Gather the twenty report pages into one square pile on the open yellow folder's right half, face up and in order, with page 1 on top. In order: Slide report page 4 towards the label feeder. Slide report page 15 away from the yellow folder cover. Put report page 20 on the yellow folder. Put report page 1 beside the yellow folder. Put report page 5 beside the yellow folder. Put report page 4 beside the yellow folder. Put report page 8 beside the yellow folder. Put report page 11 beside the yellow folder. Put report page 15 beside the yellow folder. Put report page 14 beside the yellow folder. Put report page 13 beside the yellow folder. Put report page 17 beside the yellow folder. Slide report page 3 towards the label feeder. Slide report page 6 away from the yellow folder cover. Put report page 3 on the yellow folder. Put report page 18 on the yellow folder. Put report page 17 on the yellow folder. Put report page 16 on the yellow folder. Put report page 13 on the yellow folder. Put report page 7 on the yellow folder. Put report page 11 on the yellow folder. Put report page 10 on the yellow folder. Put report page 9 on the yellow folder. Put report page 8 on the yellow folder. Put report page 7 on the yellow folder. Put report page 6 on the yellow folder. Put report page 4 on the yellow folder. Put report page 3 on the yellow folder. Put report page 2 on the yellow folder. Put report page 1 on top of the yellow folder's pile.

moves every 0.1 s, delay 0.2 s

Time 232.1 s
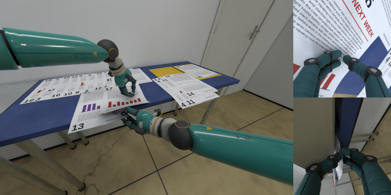C535 R477574324421526555521596485000t500492647i512506648m488507648e584535254 L480571365522591536548458577003t500510645i512491647m488490647e425503284 E500535

R505492486 Lm500497502
R510485473501500500500
R514482463501500501500
R515482456501500502500e530499477 Lm500497501
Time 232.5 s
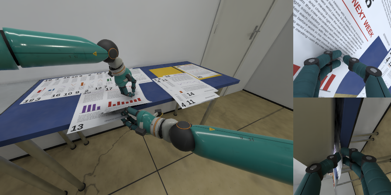C535 R478573321421526555521596485000t500492647i512506648m488506648e587534254 L480571365522591536548458577003t500510645i512491647m488490647e425503284 E500535

R516483454e528501471 Li500494501
R516484453501500502500e527501468
R516485452502499502500e525501464
R517487452502499502500t500508497 Li500495502
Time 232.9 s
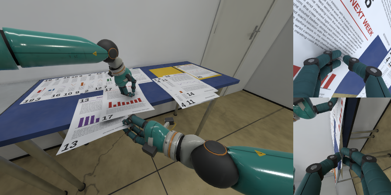C535 R485565303421524556520597486000t500492647i512506648m488506648e600532246 L480571365522591536548458577003t500510645i512490647m488491647e424503284 E500535

R518488452501500502500
R520490452501500502500
R521492453502499502500 L499503500
R522492455502499502500 Li500496502
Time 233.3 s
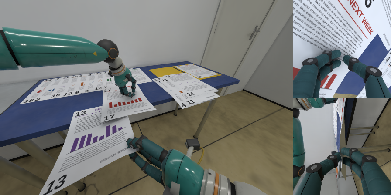C535 R493558282420521556517598488000t500493647i512506648m488506648e611532229 L480571365522591536548458577003t500510645i512489646m488490647e424503284 E500535

R526490465
R531488478501500502500
R537485496 Li500496503
R541483511500499501500
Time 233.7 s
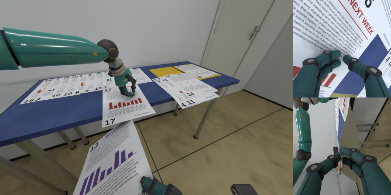C535 R504554263420519556516598490000t500493647i512506648m488506648e620527205 L480571365522591536548458577003t500510645i512490646m488490647e425503285 E500535

R541479520
R540477524500499500500 Li500496502
R537474527
R536472530 L500502500
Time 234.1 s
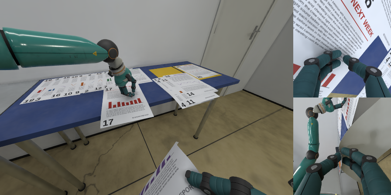C535 R521547265419518556514598490000t500493647i512506648m488506648e624517187 L480571365522591536548458577003t500510645i512491647m488490647e425503285 E500535

R534471530 L500497500
R532470529e513482511 L499490500
R529467530 L498475500m500500499
R526465531500502501500 L496464500i500502499m500502499
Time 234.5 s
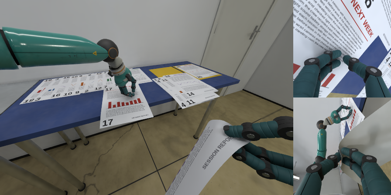C535 R538535277418518555515598490000t500493647i512506648m488506648e630508187 L480570365522591536548458577004t500510645i512490648m488489647e424503285 E500535

R523463531501503501500 L490462502i500503498
R522464531501503500500 L484470502i500503498
R522464532500503500500 L489482502i500502499m500501500
R521464533500503500500 L496494501
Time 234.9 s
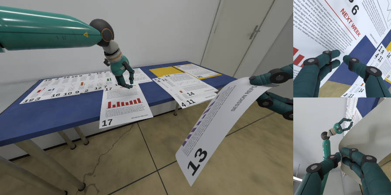C535 R550519291419517556514598490000t500493647i512506648m488506648e636499195 L478556365522591536548458577004t500510645i512489648m488489647e419497286 E500535

R517466535500504501500
R514467538501504501500
R512467540501504500500
R510469541500505500500
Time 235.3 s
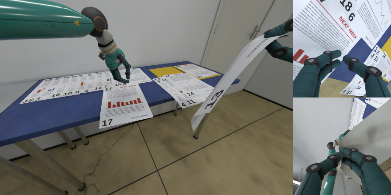C535 R559504306422518560514598489000t500493647i512506648m488506648e640489205 L475552366522591536547458577003t500510645i512490647m488490647e416494286 E500535

R507473542500505500500
R504478544500505500500
R500487547500505500500
R496494551501505500500e490500543
